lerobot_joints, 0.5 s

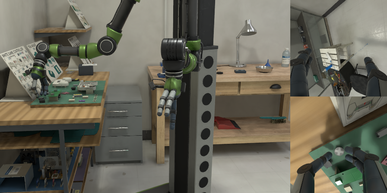R joints 30 20 72 38 -80 105, 572 -425 52, 0 0 -100, -74 -67 0, 31, tips 0 -25 146, 12 24 147, -12 23 147. L joints 43 -13 123 -1 -114 -1, 346 470 131, 43 40 -81, -60 -54 -59, 126, tips 0 75 145, 12 -74 147, -12 -74 147. Torso joints 751. Base. Camera 905 1298 474, -48 -84 -26, -87 50 -1
{"right_j1.pos": 29.8, "right_j2.pos": 19.7, "right_j3.pos": 72.3, "right_j4.pos": 38.2, "right_j5.pos": -80.1, "right_j6.pos": 105.2, "right_grip.pos": 25, "right_thumb_x.pos": 0.0, "right_thumb_y.pos": -24.9, "right_thumb_z.pos": 145.6, "right_index_x.pos": 11.5, "right_index_y.pos": 23.5, "right_index_z.pos": 146.5, "right_middle_x.pos": -11.5, "right_middle_y.pos": 23.5, "right_middle_z.pos": 146.9, "left_j1.pos": 43.2, "left_j2.pos": -12.7, "left_j3.pos": 123.2, "left_j4.pos": -0.6, "left_j5.pos": -114.3, "left_j6.pos": -1.2, "left_grip.pos": 100, "left_thumb_x.pos": 0.0, "left_thumb_y.pos": 75.2, "left_thumb_z.pos": 145.4, "left_index_x.pos": 11.5, "left_index_y.pos": -74.1, "left_index_z.pos": 146.5, "left_middle_x.pos": -11.5, "left_middle_y.pos": -74.1, "left_middle_z.pos": 146.5, "t1.pos": 750.8, "forward.pos": 0.0, "left.pos": 0.0, "turn_left.pos": 0.0}

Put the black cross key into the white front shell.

{"right_j1.pos": 29.9, "right_j2.pos": 20.1, "right_j3.pos": 69.0, "right_j4.pos": 38.8, "right_j5.pos": -78.3, "right_j6.pos": 103.2, "right_grip.pos": 25, "right_thumb_x.pos": 0.0, "right_thumb_y.pos": -25.0, "right_thumb_z.pos": 145.6, "right_index_x.pos": 11.5, "right_index_y.pos": 23.6, "right_index_z.pos": 146.5, "right_middle_x.pos": -11.5, "right_middle_y.pos": 23.6, "right_middle_z.pos": 146.9, "left_j1.pos": 43.2, "left_j2.pos": -12.7, "left_j3.pos": 123.2, "left_j4.pos": -0.6, "left_j5.pos": -114.3, "left_j6.pos": -1.2, "left_grip.pos": 100, "left_thumb_x.pos": 0.0, "left_thumb_y.pos": 75.2, "left_thumb_z.pos": 145.4, "left_index_x.pos": 11.5, "left_index_y.pos": -74.1, "left_index_z.pos": 146.5, "left_middle_x.pos": -11.5, "left_middle_y.pos": -74.1, "left_middle_z.pos": 146.5, "t1.pos": 750.8, "forward.pos": 0.0, "left.pos": 0.0, "turn_left.pos": 0.0}
